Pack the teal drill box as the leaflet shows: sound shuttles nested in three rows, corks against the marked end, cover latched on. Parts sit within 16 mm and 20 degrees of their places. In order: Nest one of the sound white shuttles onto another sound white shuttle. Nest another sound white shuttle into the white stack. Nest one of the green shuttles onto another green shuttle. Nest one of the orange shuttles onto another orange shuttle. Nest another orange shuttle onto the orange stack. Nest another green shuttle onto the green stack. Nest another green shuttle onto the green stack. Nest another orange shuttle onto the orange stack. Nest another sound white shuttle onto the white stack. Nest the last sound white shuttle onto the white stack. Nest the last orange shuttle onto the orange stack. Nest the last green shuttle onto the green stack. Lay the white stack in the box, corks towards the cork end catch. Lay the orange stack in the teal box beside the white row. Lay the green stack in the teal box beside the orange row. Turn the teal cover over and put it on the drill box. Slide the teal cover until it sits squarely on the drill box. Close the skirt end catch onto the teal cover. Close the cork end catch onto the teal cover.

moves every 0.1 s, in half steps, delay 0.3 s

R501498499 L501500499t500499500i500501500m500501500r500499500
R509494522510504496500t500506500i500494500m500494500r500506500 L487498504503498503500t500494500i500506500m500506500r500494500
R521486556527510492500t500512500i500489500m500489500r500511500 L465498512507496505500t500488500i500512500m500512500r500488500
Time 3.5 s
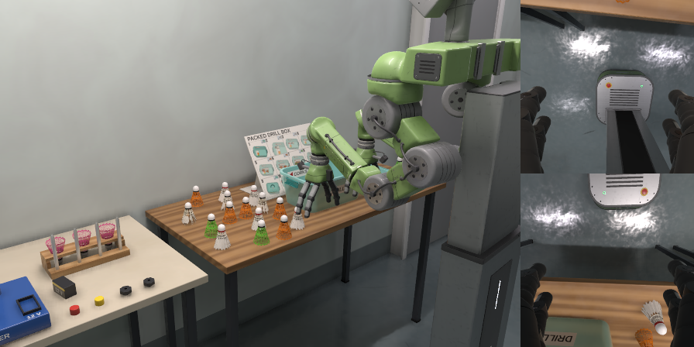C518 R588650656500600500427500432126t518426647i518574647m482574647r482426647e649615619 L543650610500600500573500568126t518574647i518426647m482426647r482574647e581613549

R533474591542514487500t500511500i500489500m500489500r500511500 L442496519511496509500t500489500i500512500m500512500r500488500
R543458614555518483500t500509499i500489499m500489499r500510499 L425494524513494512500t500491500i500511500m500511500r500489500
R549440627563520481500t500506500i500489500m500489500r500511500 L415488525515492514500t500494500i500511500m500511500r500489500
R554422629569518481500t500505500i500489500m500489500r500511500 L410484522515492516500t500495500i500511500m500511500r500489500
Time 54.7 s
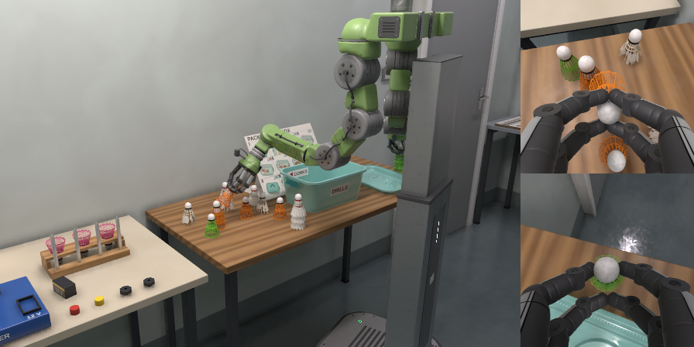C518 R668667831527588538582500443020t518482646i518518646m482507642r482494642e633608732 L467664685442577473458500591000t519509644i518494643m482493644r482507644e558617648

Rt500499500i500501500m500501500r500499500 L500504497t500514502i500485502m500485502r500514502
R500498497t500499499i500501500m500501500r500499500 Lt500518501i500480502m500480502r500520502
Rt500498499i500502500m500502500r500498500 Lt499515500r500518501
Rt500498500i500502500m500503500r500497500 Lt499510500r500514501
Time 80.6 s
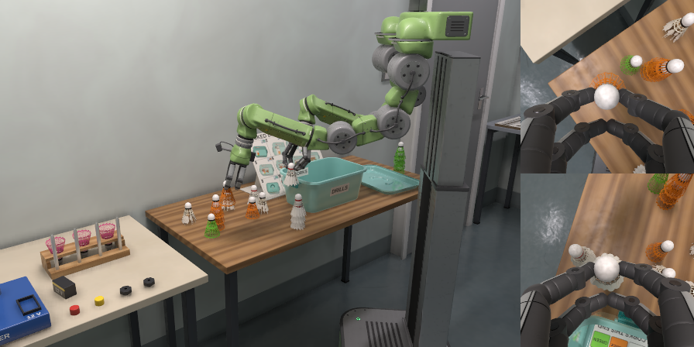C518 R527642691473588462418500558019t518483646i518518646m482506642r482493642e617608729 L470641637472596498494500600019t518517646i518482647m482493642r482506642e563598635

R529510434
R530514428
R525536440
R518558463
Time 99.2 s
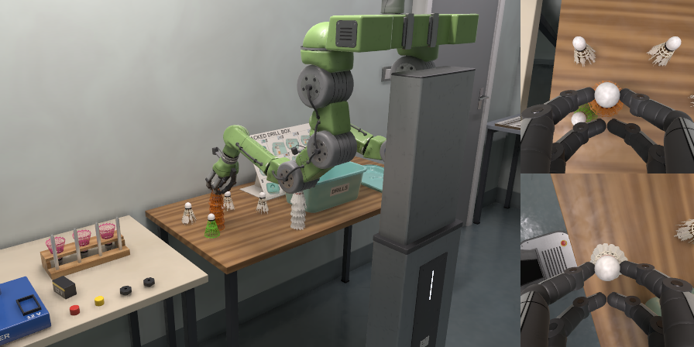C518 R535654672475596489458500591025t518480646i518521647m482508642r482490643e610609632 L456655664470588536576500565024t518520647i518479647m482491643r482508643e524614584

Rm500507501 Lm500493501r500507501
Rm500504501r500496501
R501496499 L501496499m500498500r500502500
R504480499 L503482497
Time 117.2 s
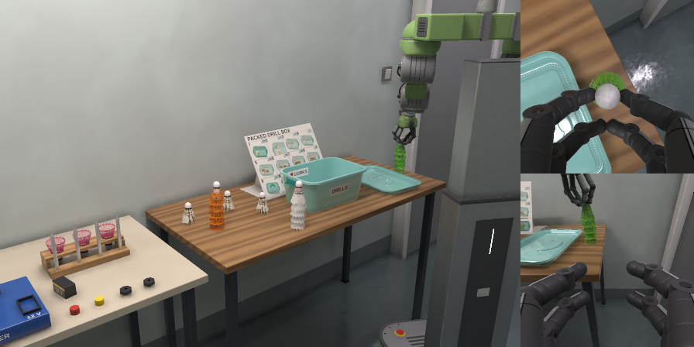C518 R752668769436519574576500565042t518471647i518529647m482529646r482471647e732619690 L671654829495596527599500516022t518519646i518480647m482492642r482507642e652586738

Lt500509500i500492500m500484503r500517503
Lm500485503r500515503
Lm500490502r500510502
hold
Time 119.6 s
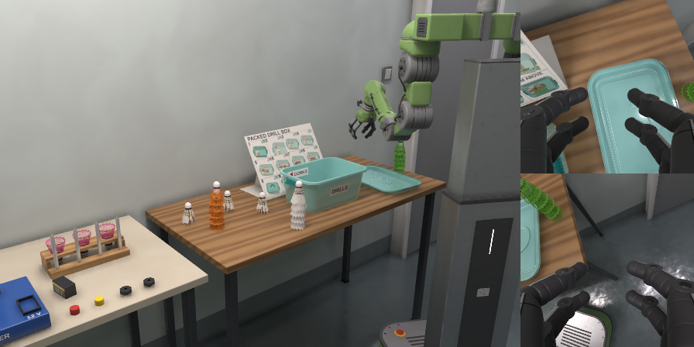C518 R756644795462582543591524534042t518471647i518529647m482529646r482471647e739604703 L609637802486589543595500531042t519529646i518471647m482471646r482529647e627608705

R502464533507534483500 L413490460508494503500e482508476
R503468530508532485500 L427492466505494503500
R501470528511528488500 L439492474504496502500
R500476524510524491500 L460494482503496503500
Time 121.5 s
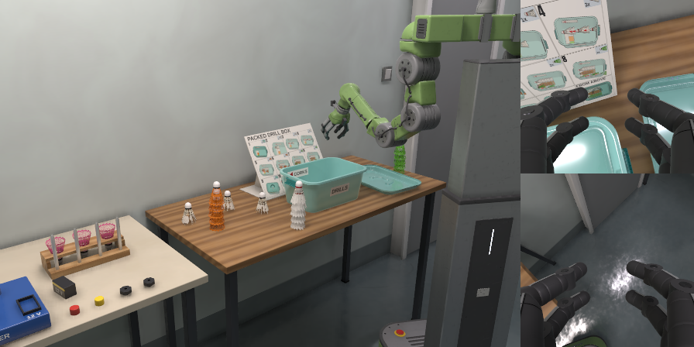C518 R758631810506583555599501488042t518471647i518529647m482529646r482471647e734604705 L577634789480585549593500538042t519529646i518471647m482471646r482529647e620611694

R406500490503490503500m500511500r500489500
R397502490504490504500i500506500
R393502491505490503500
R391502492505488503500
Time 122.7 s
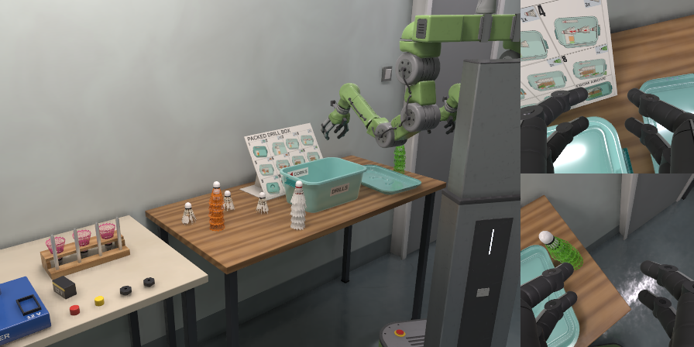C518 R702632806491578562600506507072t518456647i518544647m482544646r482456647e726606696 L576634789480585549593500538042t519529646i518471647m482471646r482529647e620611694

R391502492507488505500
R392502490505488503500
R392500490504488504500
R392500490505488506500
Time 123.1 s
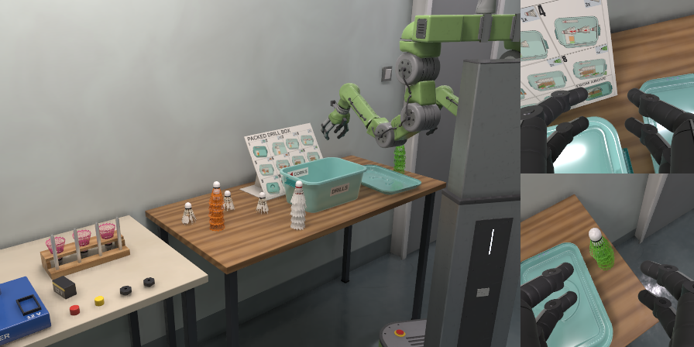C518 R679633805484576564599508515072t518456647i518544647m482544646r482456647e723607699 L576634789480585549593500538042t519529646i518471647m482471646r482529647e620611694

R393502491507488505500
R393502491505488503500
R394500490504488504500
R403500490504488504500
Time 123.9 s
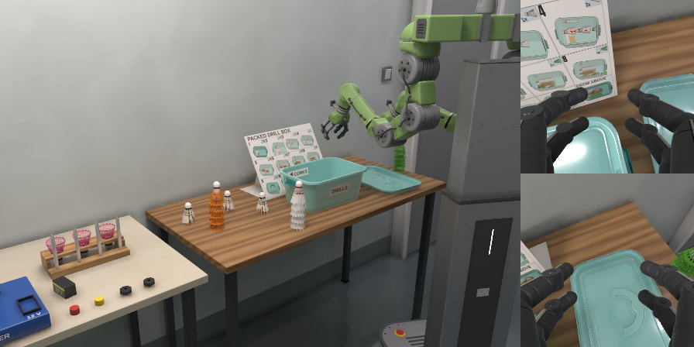C518 R632634802471570565595510531072t518456647i518544647m482544646r482456647e706605709 L576634789480585549593500538042t519529646i518471647m482471646r482529647e620611694

R495498497
hold
hold
hold
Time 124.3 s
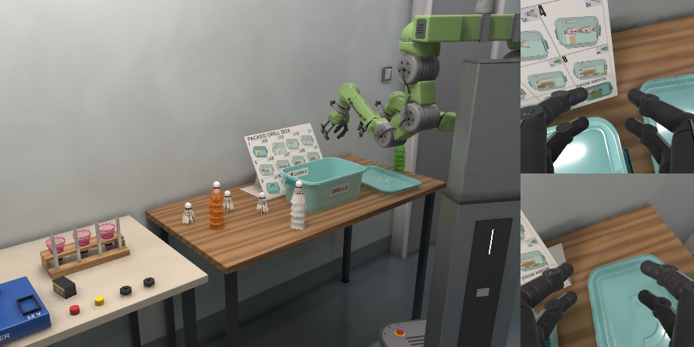C518 R621634801467569565593511535072t518456647i518544647m482544646r482456647e700603711 L576634789480585549593500538042t519529646i518471647m482471646r482529647e620611694

hold
R503498500
L504498499
R504498499
R504498499 L504496499
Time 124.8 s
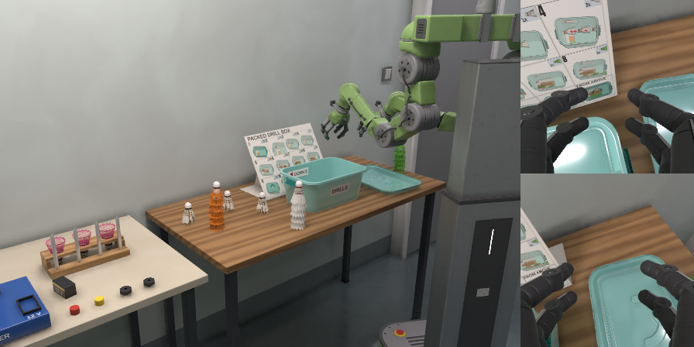C518 R621634801467568565593511535072t518456647i518544647m482544646r482456647e700603711 L576634789480585549593500538042t519529646i518471647m482471646r482529647e620611694

hold
hold
B499502503
B494509513
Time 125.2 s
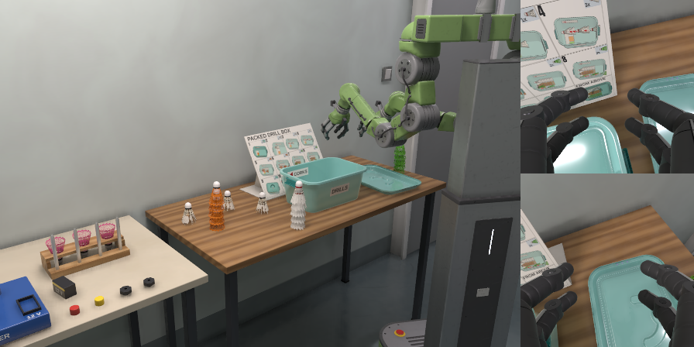C518 R621634802467568565593511535072t518456647i518544647m482544646r482456647e700603711 L577634789480585549593500538042t519529646i518471647m482471646r482529647e620611694

B488519528
B482529543
B476537555
B471544565
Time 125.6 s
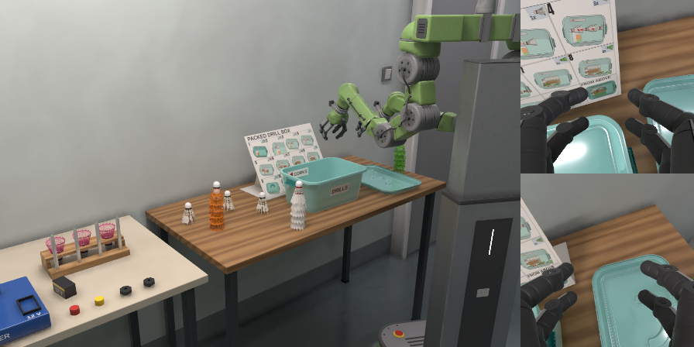C518 R617634799465569564592512537072t518456647i518544647m482544646r482456647e698603711 L573634785478585548592500540042t519529646i518471647m482471646r482529647e618611692

B467549572
B466550575
B466549575
B468547573
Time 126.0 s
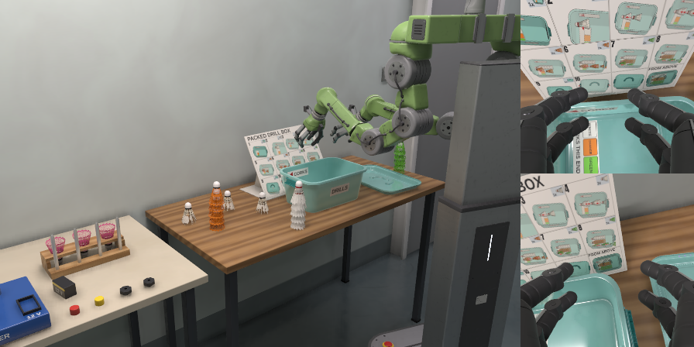C518 R580634771455569557584511553072t518456647i518544647m482544646r482456647e678603700 L538634750471585544583500555042t519529646i518471647m482471646r482529647e602611669

B471543566
B475537556
B481529544
B487521531
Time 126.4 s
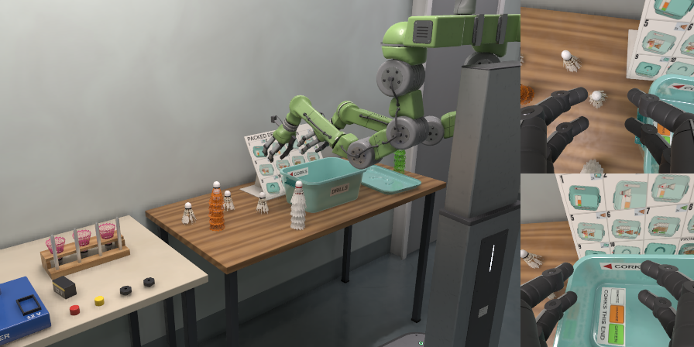C518 R541634728444568547571511569072t518456647i518544647m482544646r482456647e652603680 L505634698462585537570499572042t519529646i518471647m482471646r482529647e584611633

B494511516
hold
hold
hold
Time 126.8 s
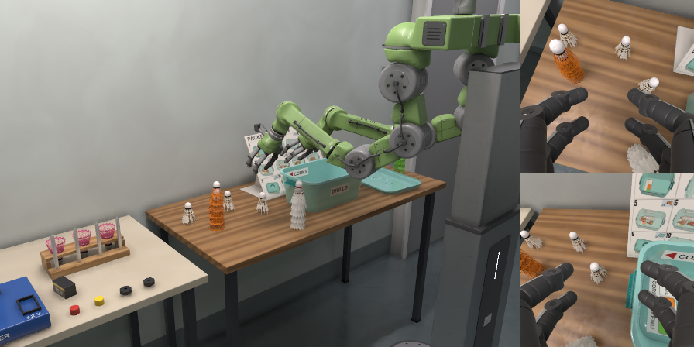C518 R524634701439568540563511577072t518456647i518544647m482544646r482456647e639603665 L492634668458585533561499579042t519529646i518471647m482471646r482529647e578611609

hold
hold
hold
hold
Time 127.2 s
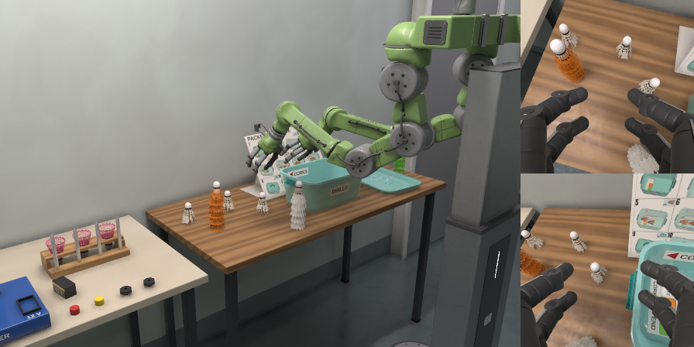C518 R525634703439569539563512577072t518456647i518544647m482544646r482456647e638603664 L492634669458585532561500579042t519529646i518471647m482471646r482529647e577611608

hold
hold
hold
R515510487503494506500 L493498480500496500500
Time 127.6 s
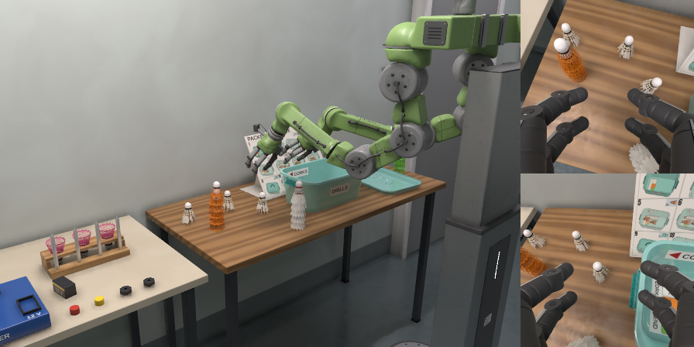C518 R524634701439568540562511577072t518456647i518544647m482544646r482456647e638603663 L492634668458585533561499579042t519529646i518471647m482471646r482529647e577611608

R527520470505486509500 L480498456500490500500
R541524458506480513500 L473496443500488500500
R550518450508476517500 L472496442500488500500
R556514445509474519500 L477498451500488500500
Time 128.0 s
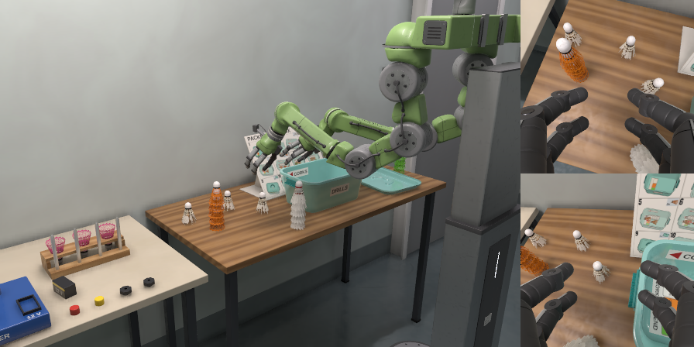C518 R526636700436567538560512579072t518456647i518544647m482544646r482456647e640604663 L490634666458585532559500581042t519529646i518471647m482471646r482529647e577611608

R557512444509472519500 L482498462499490501500
R557518444509470519500 L490498480499494501500
R553530445510470520500
R547548453510472520500
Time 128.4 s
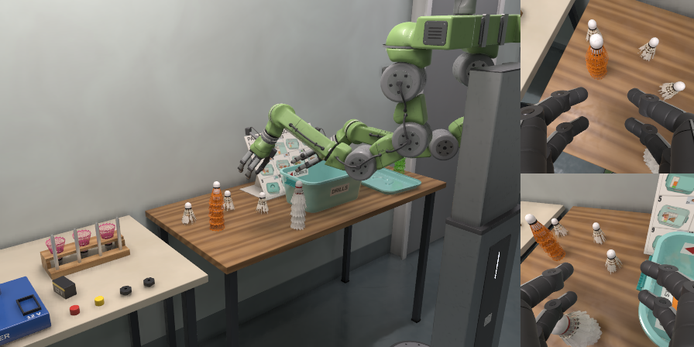C518 R535639689423557530544513589072t518456647i518544647m482544646r482456647e657611660 L485634654455585528552499585042t519529646i518471647m482471646r482529647e576611605

R538562461507472520500
R527570473507472520500
R519570483509474519500
R516568491508476517500
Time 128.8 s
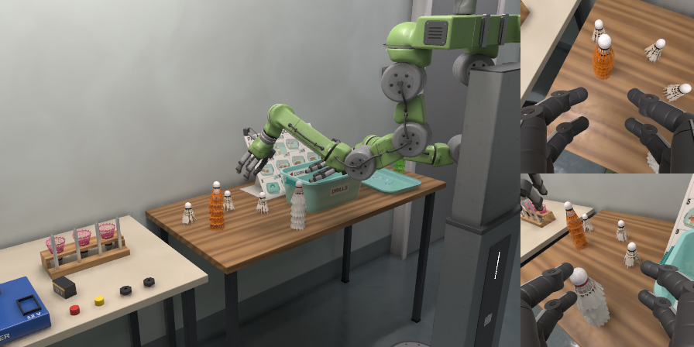C518 R545646678412544516523511597072t518456647i518544647m482544646r482456647e675616657 L483633653455585527551500586042t519529646i518471647m482471646r482529647e576611605

R512566495508478515500
R509562495508478515500
R507560493509478516500
R507558493506478516500
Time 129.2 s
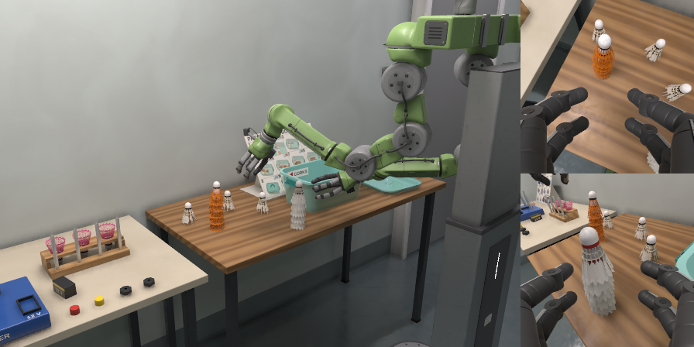C518 R548661674405532501504508600072t518456647i518544647m482544646r482456647e681622656 L483634653455585527551500586042t519529646i518471647m482471646r482529647e576611605

R507550496506482513500
R506538497504486510500
R504520499
R504506499501498501500
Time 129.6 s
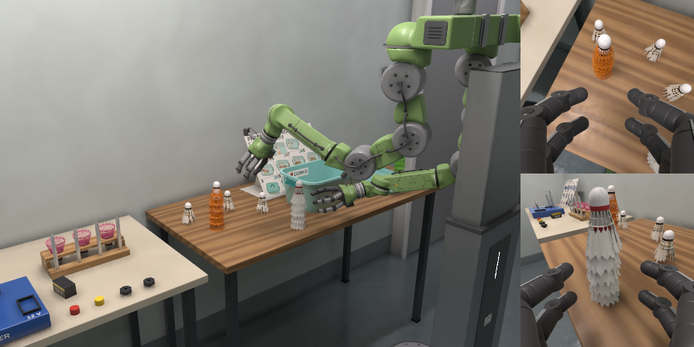C518 R549673673403522488488502599072t518456647i518544647m482544646r482456647e678629656 L483634653455585527551500586042t519529646i518471647m482471646r482529647e576611605

hold
hold
hold
hold
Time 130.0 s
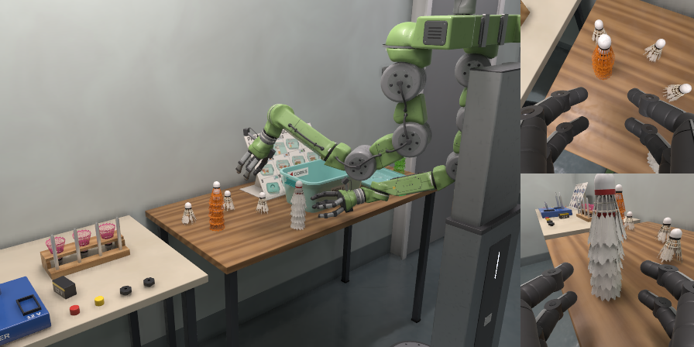C518 R549676673403519484484500599072t518456647i518544647m482544646r482456647e674630657 L483634653455585527551500586042t519529646i518471647m482471646r482529647e576611605

R501500499
R500500497
hold
R501498499
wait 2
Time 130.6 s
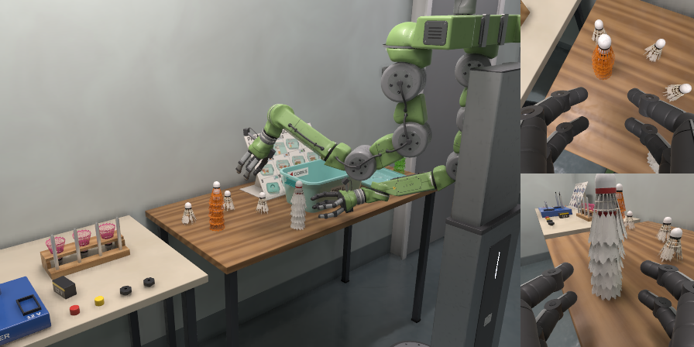C518 R549677673403519484484500599072t518456647i518544647m482544646r482456647e674630657 L483634653455585527551500586042t519529646i518471647m482471646r482529647e576611605

R496504498
R486516496
R473526494
R466532492
R462534491
R459534491
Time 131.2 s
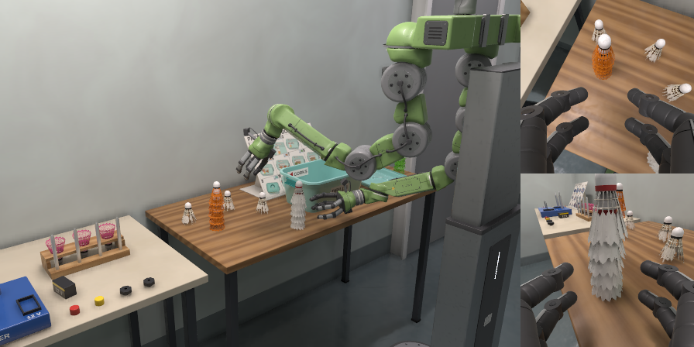C518 R548678672403519484484500599072t518456647i518544647m482544646r482456647e672630658 L484633653455585527551500586042t519529646i518471647m482471646r482529647e576611605

R461528492
R465520491
R472514493
R480508496
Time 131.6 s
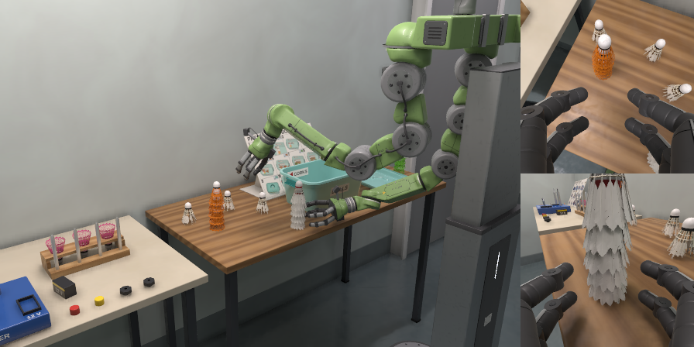C518 R540685671403519484484500599072t518456647i518544647m482544646r482456647e661629662 L483634653455585527551500586042t519529646i518471647m482471646r482529647e576611605

R489502497
hold
hold
Rt500501500i500499500m500499500
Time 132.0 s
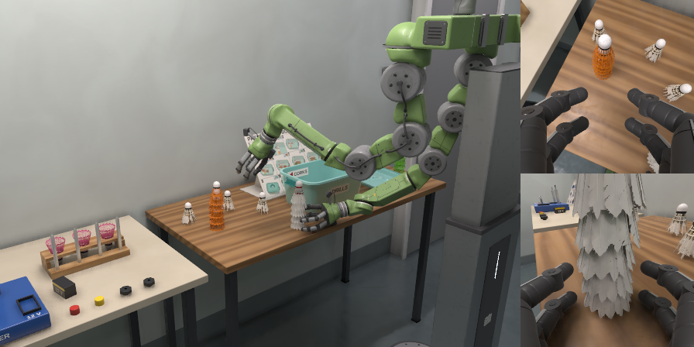C518 R533689670403519484484500599072t518456647i518544647m482544646r482456647e650627664 L483634653455585527551500586042t519529646i518471647m482471646r482529647e576611605

Rt500506500i500494500m500494500r500506500
Rt500512500i500488500m500488500r500512500
Rt500512500i500488500m500488500r500512500
Rt500512500i500488500m500488500r500512500
Rt500503499i500496499m500496499r500504499
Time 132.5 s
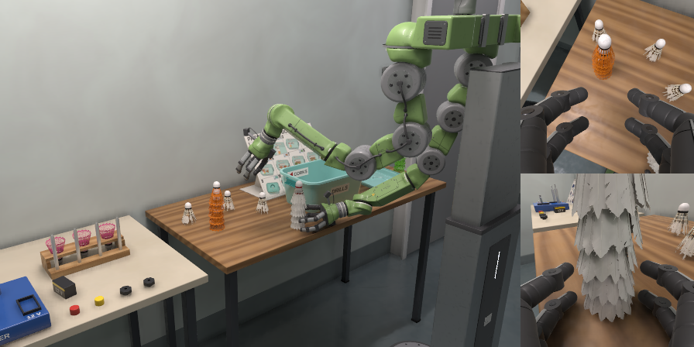C518 R532689669403519484484500599069t518458647i518543647m482542646r482457647e650627664 L483634653455585527551500586042t519529646i518471647m482471646r482529647e576611605

Rt500504499i500493498m500492498r500508498
Rm500492498r500508498
hold
Ri500495500
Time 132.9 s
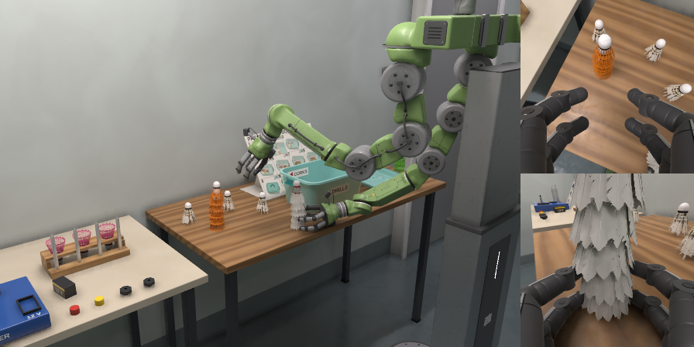C518 R532689669403519484484500599045t518470647i518531647m482532647r482467647e650627664 L483634653455585527551500586042t519529646i518471647m482471646r482529647e576611605

hold
hold
R503494500i500495499
R501472499
